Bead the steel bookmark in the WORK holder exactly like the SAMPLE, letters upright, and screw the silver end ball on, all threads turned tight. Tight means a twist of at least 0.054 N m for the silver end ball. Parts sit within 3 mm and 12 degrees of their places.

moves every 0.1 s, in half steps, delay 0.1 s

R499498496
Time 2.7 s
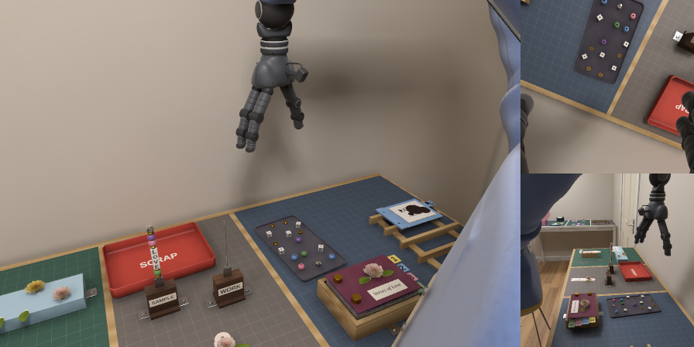C527 R508577461500600500429500429152t500408677i515590678m485590678e617475462

R497498495
R494496494500498500500 B500500497
R485496493 B500500494
R480498489500496500500 B500500492
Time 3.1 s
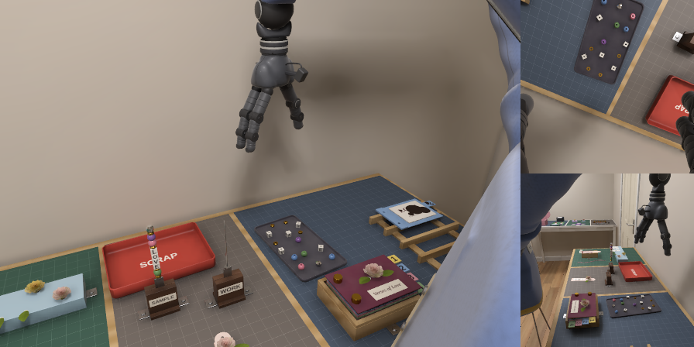C527 R508577461500600500430500429152t500408677i515590678m485590678e617475462

R475498487500496500500 B500500489
R471496486502496501500 B500500487
R466496482502494501500 B500500485
R460496480500492500500e463492498 B500500483
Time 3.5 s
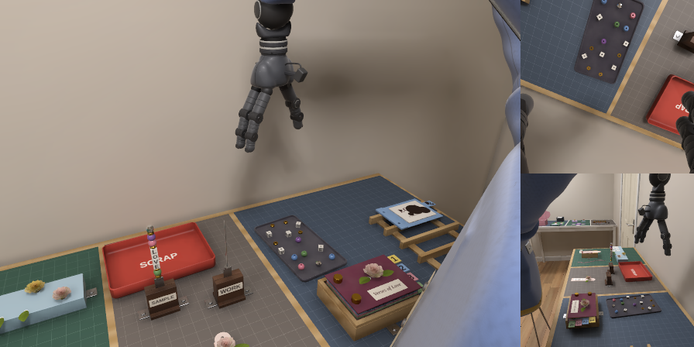C527 R508577461500600501430501429152t500408677i515590678m485590678e616473460

R458498480500492500500e461492497 B500500481
R455498478500492500500e458494500 B500500479
R451496477499492502500e457496502 B500500478
R449496476499490502500e455496502 B500500477
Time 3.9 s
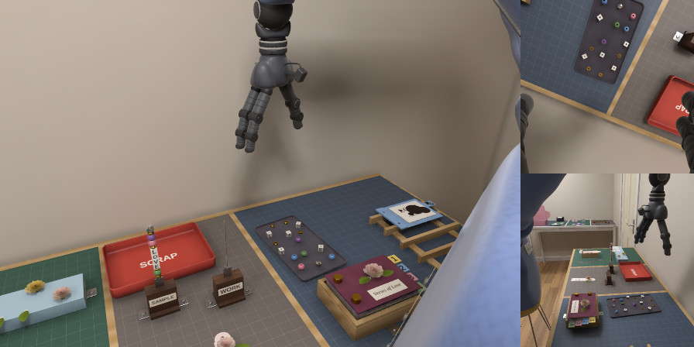C527 R508577461500600500429500429152t500408677i515590678m485590678e616470456

R449498476500490500500e453496501 B500500477
R447498476500490500500e451496500 B500500477
R447496476500492500500e454496499 B500500477
R451498477502492501500e458498500 B500500478
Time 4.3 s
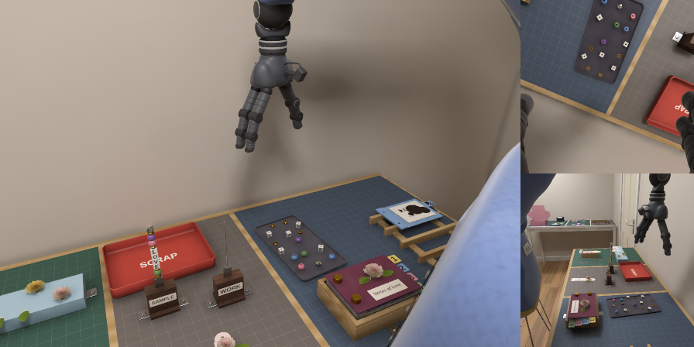C527 R507577461501600500430500429152t500408677i515590678m485590678e616468453

R453498478501492503500e458498500 B500500478
R453496478499492502500 B500500479
R456496479500492500500 B500500481
R461498483500492500500 B500500482
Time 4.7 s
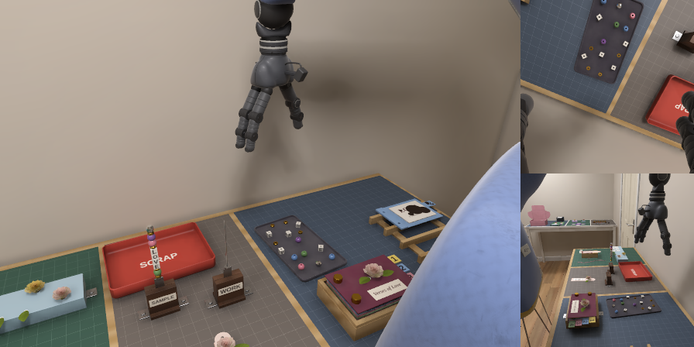C527 R508577461500600500430501429152t500408677i515590678m485590678e615467449

R465498484500494500500 B500500484
R469498485499494502500 B500500487
R475498485 B500500489
R482496490500498500500 B500500491
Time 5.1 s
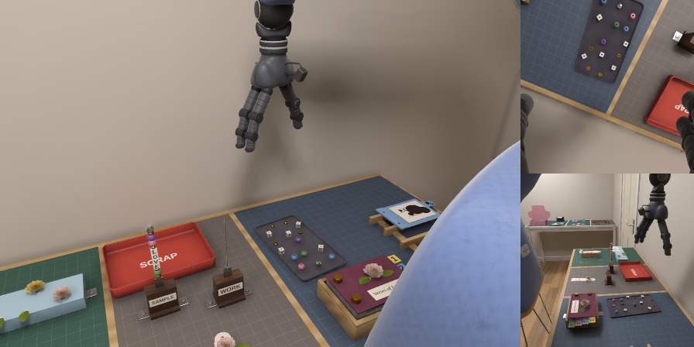C527 R508577461500600500430500429152t500408677i515590678m485590678e616467448

R486496491502498501500 B500500494
B500500497
hold
R499498497
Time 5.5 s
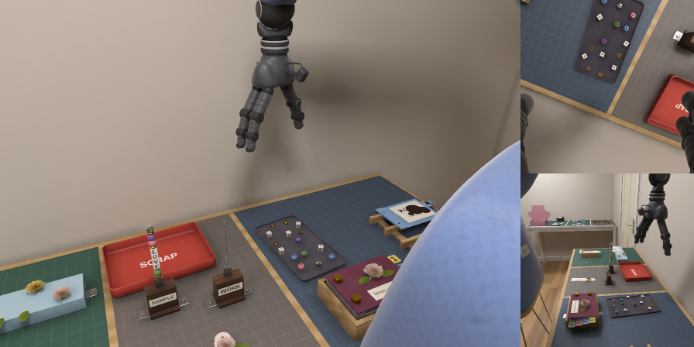C527 R508577461499600501429500429152t500408677i515590678m485590678e616467447

hold
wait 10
R508506494500498500500
R520516490500492500500
R541534486500474500500
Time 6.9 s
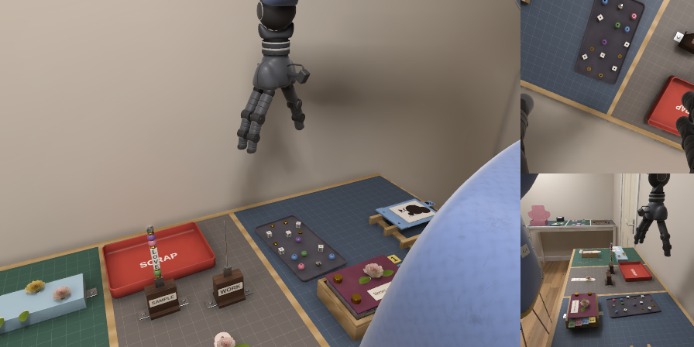C527 R510579460500600501431500427152t500408677i515590678m485590678e618468448

R556548483500456500500
R568558481500444500500e554520510
R571562478500440500500e556520508
R571562478500438500500e556524510
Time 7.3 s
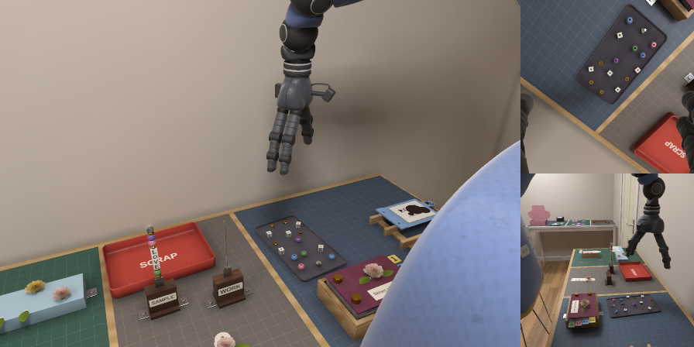C527 R524592457499600501464500407152t500408677i515590678m485590678e630472449

R569560477501438498500e553526512
R566556480499444497500e553538518
R554546483498452499500e554556529
R545538486500464500500e546552526
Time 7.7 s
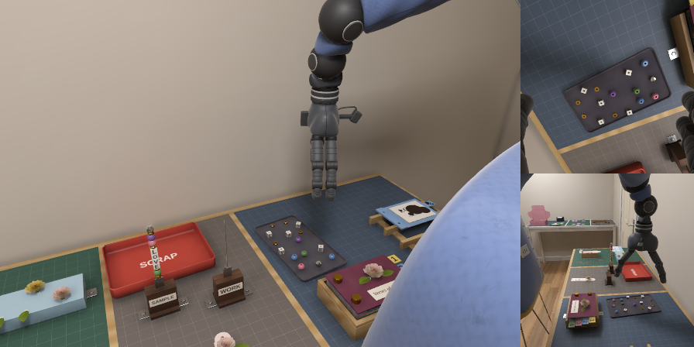C527 R538604453500600500506500400152t500408677i515590678m485590678e642480453

R535530489500476500500
R522518491501488498500
R511510491501496498500
hold
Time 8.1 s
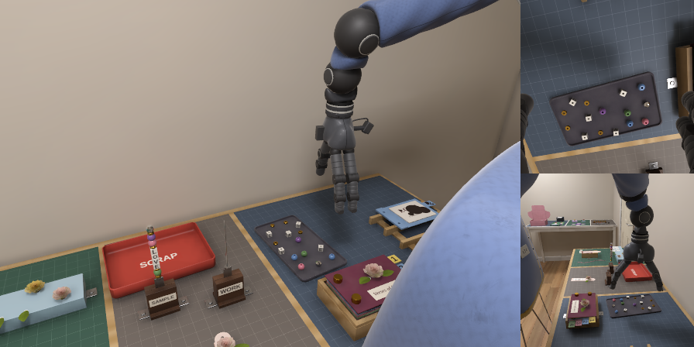C527 R544609452500600500518500402152t500408677i515590678m485590678e646484455

R501500496
hold
hold
R499496497
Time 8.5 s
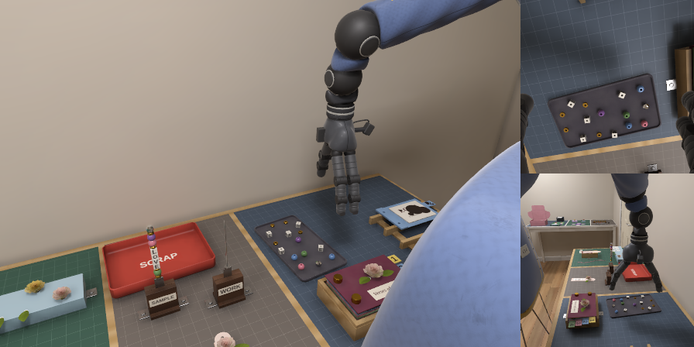C527 R544610452500600500518500402152t500408677i515590678m485590678e646484455

hold
hold
R497494495
hold
hold
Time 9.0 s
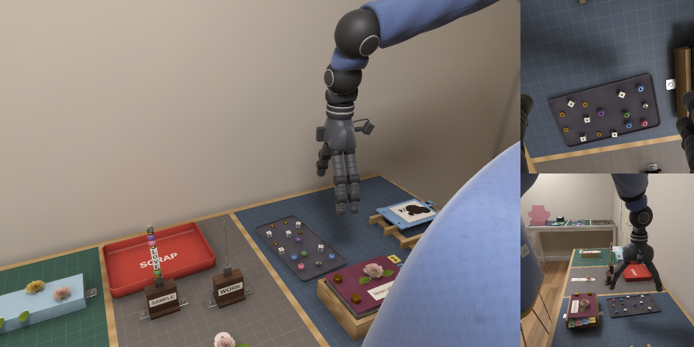C527 R544609451500600500518500402152t500408677i515590678m485590678e646484455

hold
R489504502500494500500t500506500i500494500m500494500
R477512507500484500500t500512500i500488500m500488500
R465520511500464500500t500511500i500489500m500489500
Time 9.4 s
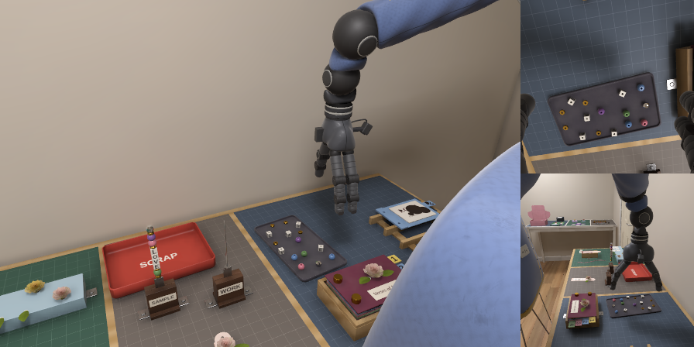C527 R542611452500600500523500403146t500415677i515583679m485583679e643484456

R458524513500444500500t500509499i500490499m500490499e457506515
R457526515500434500500t500507499i500489499m500489499e451504513
R457526515501430503500t500506500i500489500m500489500e461524523
R457526515501428503500t500506500i500488500m500488500e470542532
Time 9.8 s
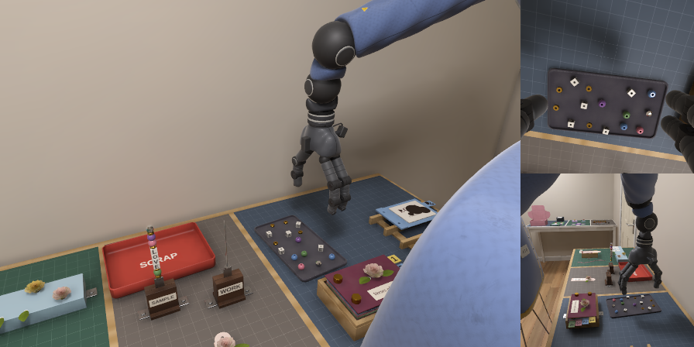C527 R532617456500600500565500424120t500426677i515569678m485569678e632486459

R457528515499428502500t500507500i500488500m500488500
R454528516500428500500t500508500i500488500m500488500
R455526514502428501500t500508500i500488500m500488500
R455526514501428503500t500509500i500488499m500488499e451506507
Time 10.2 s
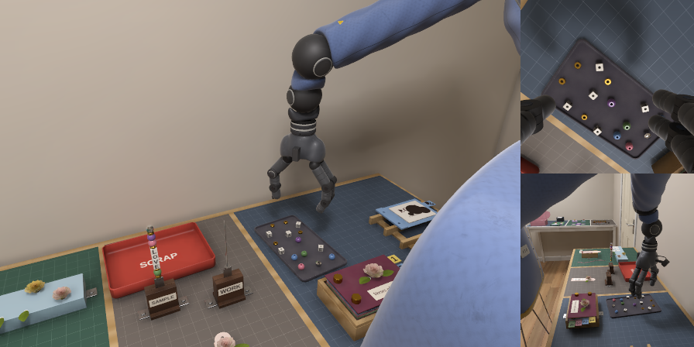C527 R523623460501600499595499469097t500435677i515554678m485554678e622491464

R457526515501428503500t500509500i500488494m500488494e452504505
R459528514501428503500t500510500i500488488m500488488e461528516
R462530512501432503500t500510500i500487484m500487484e473546525
R469534511500440500500t500510498i500489488m500489488e470538519
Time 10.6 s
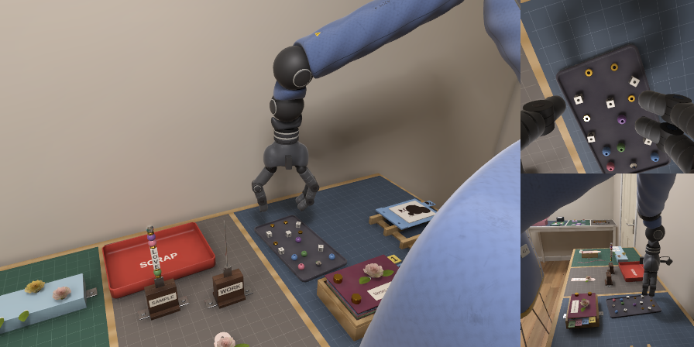C527 R514630464500600499598500522068t500447677i515537666m485537666e612495466

R474534508502450501500t500512491i500490494m500490494e466524512
R475536504502470501500t500512486i500491499m500491499e469522511
R482538502502488501500t500512485i500488500m500488500e477526511
R491534501500496500500t500510490i500489500m500489500e485526512
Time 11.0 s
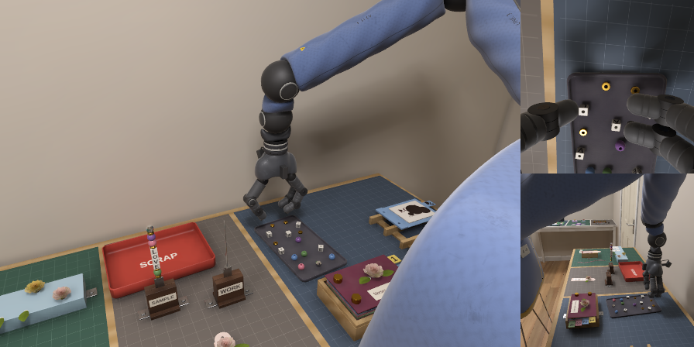C527 R509639465501600500589500545039t500463663i515524661m485524661e605500468

R496520501t500508496i500494500m500494500e495518509
R498506499t500506499i500496500m500496500e500512506
Rt500505500e503506503
Rt500507500
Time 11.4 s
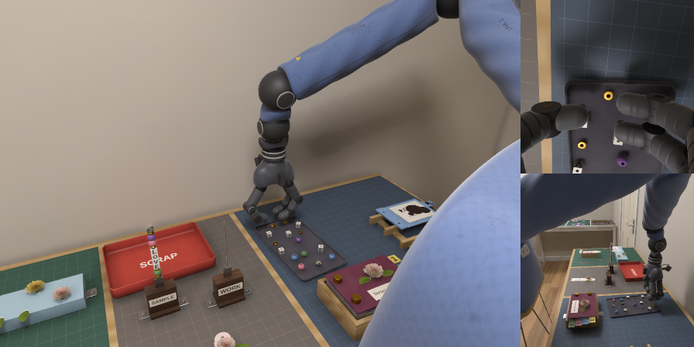C527 R508642466500600500589500546023t500472659i515517660m485517660e604502469

Rt500507500
Rt500506500
Rt500502500
Rt500502499i500499499m500499499
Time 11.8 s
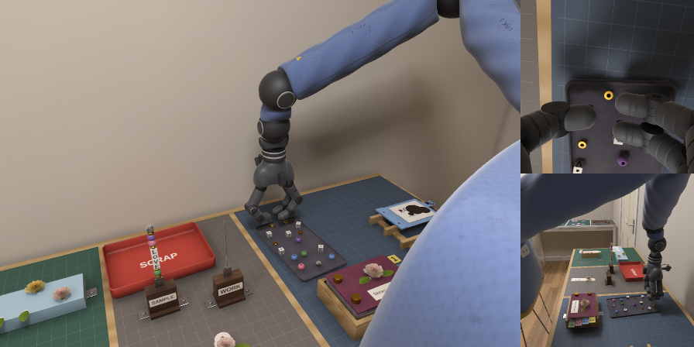C527 R508642466500600500589500546015t500479659i515517660m485517660e604501469

Rt500503500i500500499m500500499
hold
Ri500501500m500501500
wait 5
R501498498
hold
hold
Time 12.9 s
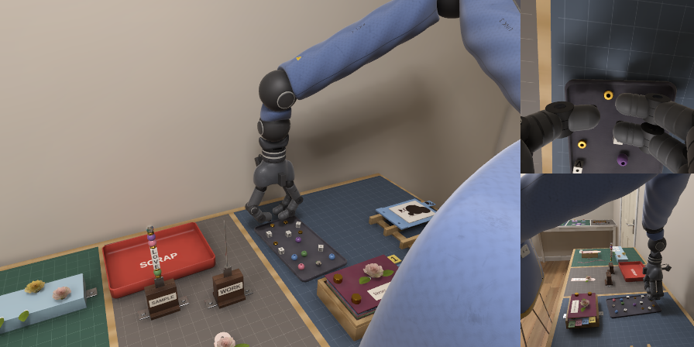C527 R509642466500600500589500546013t500481659i515517660m485517660e604501469

hold
R499508497
R499516497
R499520497501500503500
R499518497
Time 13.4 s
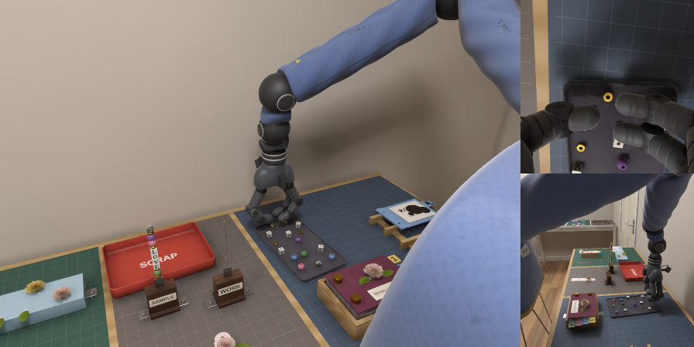C527 R508644466500600500589500546013t500481659i515517660m485517660e604504470

R501516498
R499514497e502530513
R499512497e503540516
R501510498e506534513
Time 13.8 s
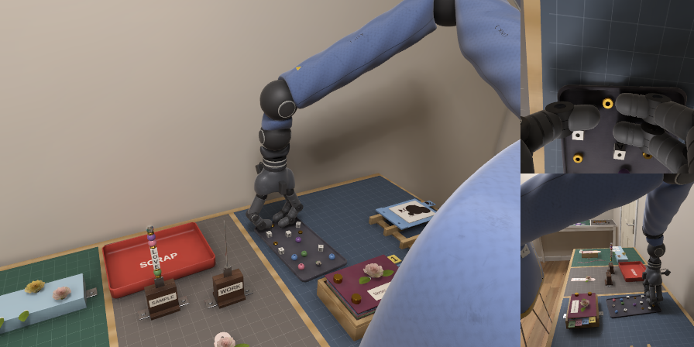C527 R508648466499600500589501546013t500481659i515517660m485517660e604509472

R501506498e504522508
R499504497e501514504
Re499510504
Ri500500501
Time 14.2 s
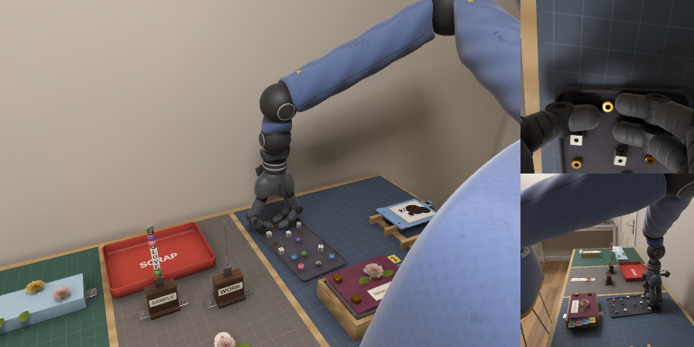C527 R508650466499600500589501545012t500482658i515517659m485517660e605511473

Ri500500502
Rm500500501
Ri500501502
R501498498i500501502
R501494498
Ri500501502
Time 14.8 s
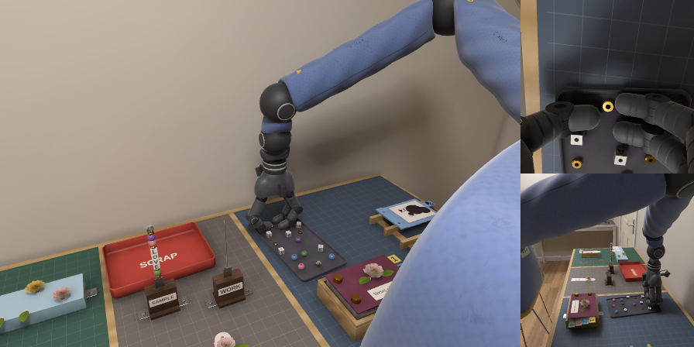C527 R509649466499600500589501545013t500482659i515517660m485517660e605511473

hold
Rt500504500i500496501m500495500
Rt500505500i500494500
Rt500505500i500493499m500494500
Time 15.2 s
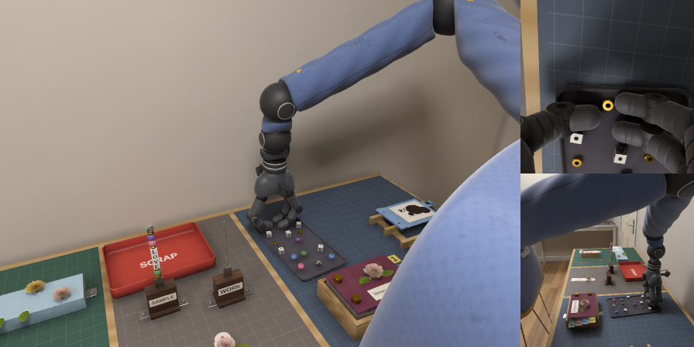C527 R509649466499600500589501546007t500485659i515514661m485514661e605511473

Rt500504500i500493499m500494500
Rt500499500i500499499m500494500
R499498497t500500499i500498498m500499499
Rt500502497i500496497m500500498
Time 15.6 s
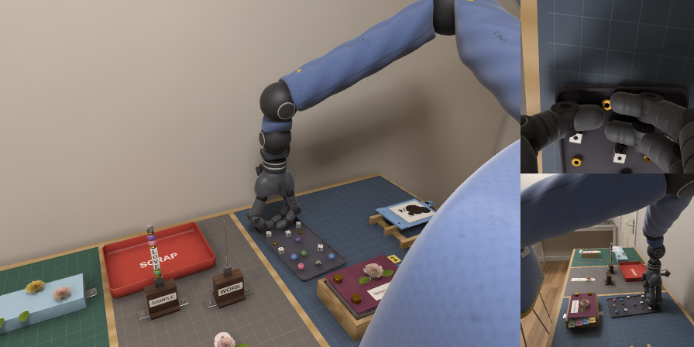C527 R509649466499600500589501546002t500485659i515512661m485508660e605511473

Rt500504497m500500498
R499496497m500499499
R499490497t500504498
R499484497i500495498
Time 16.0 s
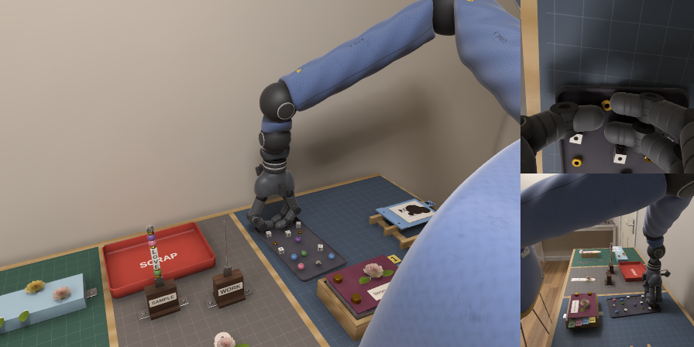C527 R508648466499600500589501546001t500486658i515512661m485508659e605510473

R499480497
R501480498
R499480497
R499480497
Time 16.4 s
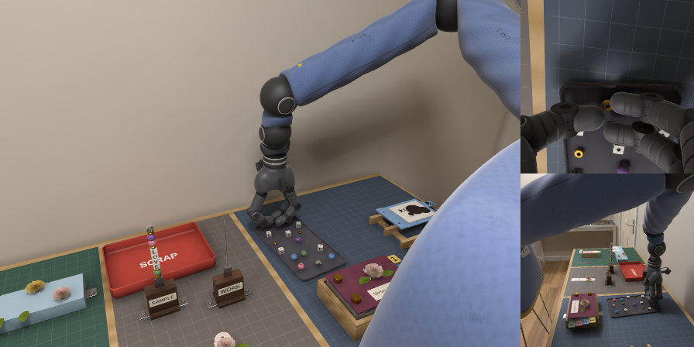C527 R509645466499600500589501546001t500486658i515512661m485508659e606508472

R499486497
hold
hold
R499484497
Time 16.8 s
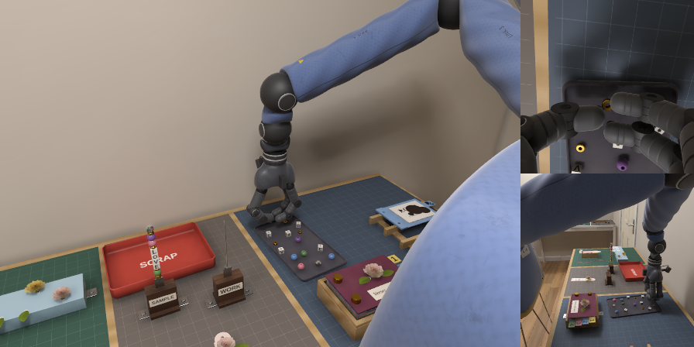C527 R509643466499600500589501546001t500486658i515512661m485508659e607507472

R498468493
R495450484501502498500
R490438473501506498500
R481434458500512500500e493466483
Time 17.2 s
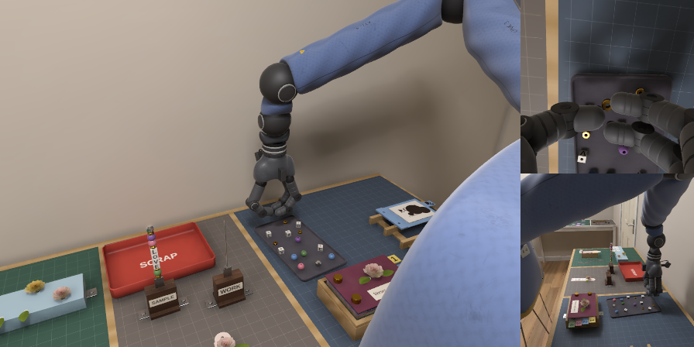C527 R508634463500600501590500544001t500486658i515512661m485508659e607502470

R476438441500518500500e485466482
R473440430498522499500e478470484
R471438425498524499500
R469438422501524498500
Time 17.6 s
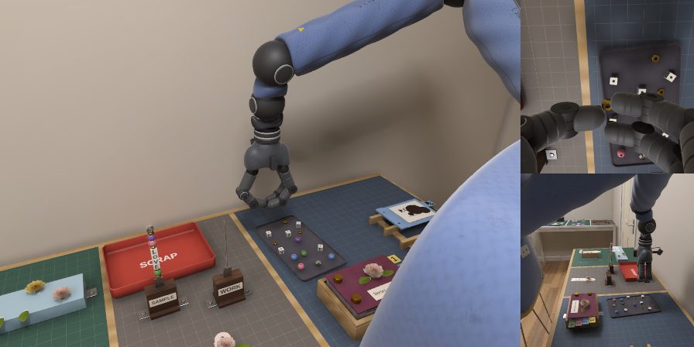C527 R502621449499600500596501529001t500486658i515512661m485508659e603494465

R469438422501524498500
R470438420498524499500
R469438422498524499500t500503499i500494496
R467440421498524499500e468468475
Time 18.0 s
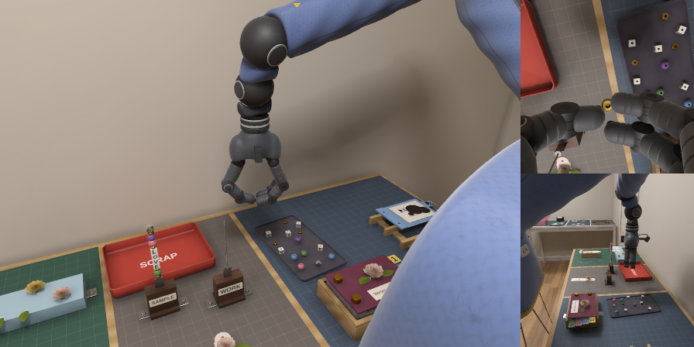C527 R496608433500600501599500511001t500486658i515512661m485508659e596487460

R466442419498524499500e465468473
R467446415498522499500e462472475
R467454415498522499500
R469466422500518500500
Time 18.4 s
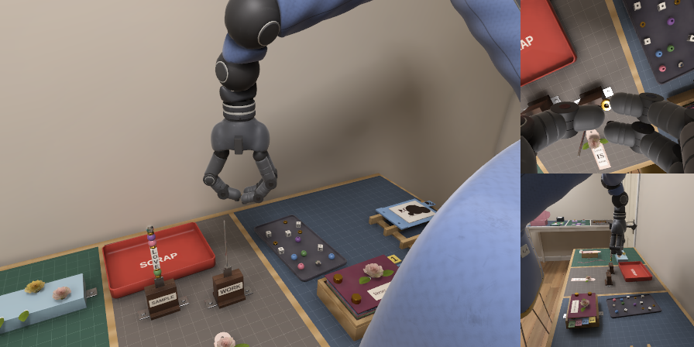C527 R489596415500600500600500494001t500486659i515512661m485508659e587480454

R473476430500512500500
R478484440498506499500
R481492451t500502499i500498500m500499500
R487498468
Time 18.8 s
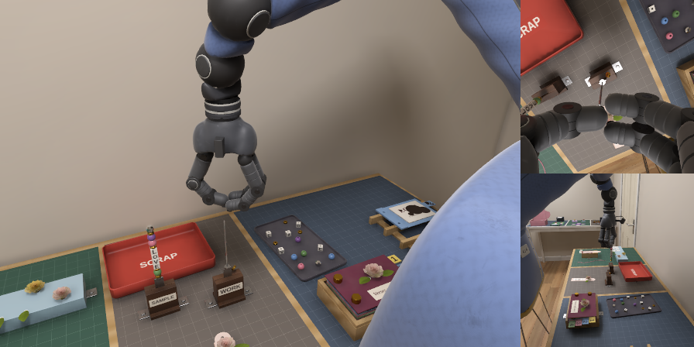C527 R484593402500600500599500488000t500489657i515507658m485508659e578477450

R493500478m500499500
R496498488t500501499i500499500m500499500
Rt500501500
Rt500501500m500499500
